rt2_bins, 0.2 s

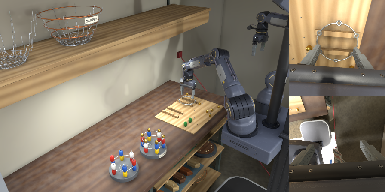R 279 -377 377, 0 0 -100, 0 -100 0, 110. L 585 -43 73, 0 0 -100, 100 9 0, 78. Base. Camera -429 1287 993, 65 -59 -48, -69 -73 -4

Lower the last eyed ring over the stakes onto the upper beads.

0 128 128 128 128 128 128 0 129 125 125 128 128 128 75 128 128 128
